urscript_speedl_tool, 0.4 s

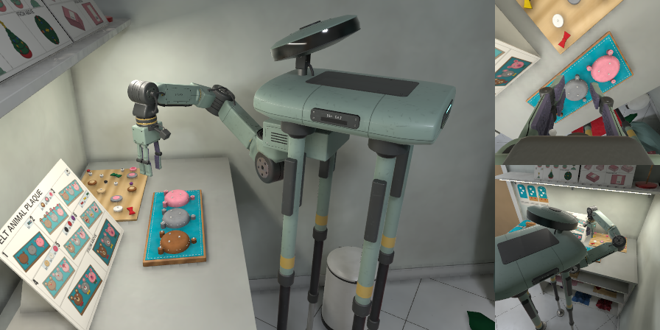R -306 563 1174, 1 100 0, 52 0 85, 44. Base. Camera 752, 0 43 90, 100 -1 0

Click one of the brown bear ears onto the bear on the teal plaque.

speedl(in_tool([0.209, 0.075, 0.106, 0.00, 0.00, 0.00]), a=5)
rq_move(162)
set_base([0.000, 0.000, 0.000])
